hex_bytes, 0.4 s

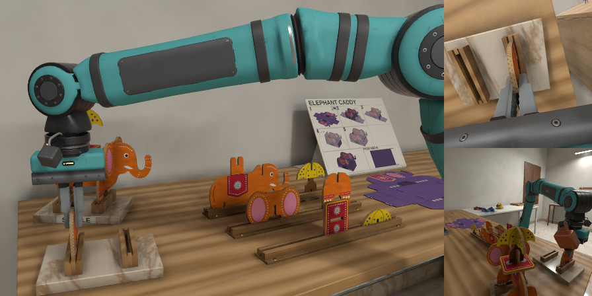R -253 253 594, 0 100 1, -95 0 -32, 6. Camera 348, 0 20 98, 100 -2 0

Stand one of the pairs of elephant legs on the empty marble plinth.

7F67F580880180481D9AA
